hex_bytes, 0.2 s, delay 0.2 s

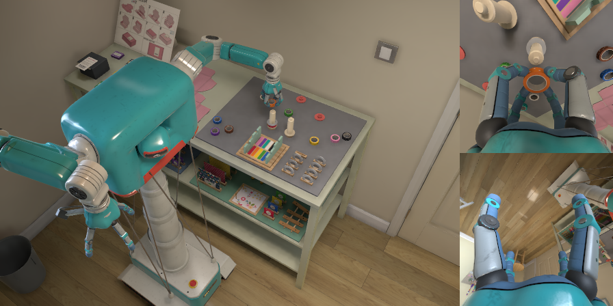R -333 934 559, 0 100 0, 58 0 81, 126, tips 0 -73 123, 72 0 123, 0 72 123, -72 0 123. L 145 1298 1434, 1 100 0, -57 0 -82, 34, tips 0 24 122, 24 0 122, 0 -23 122, -24 0 122. Base. Camera 1443, -2 75 66, 100 3 0

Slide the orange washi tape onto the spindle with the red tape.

8008008008008008000008008008008008008008008008008008008008698698617F67E47FDD99800800800800800800800800800800800800800800800
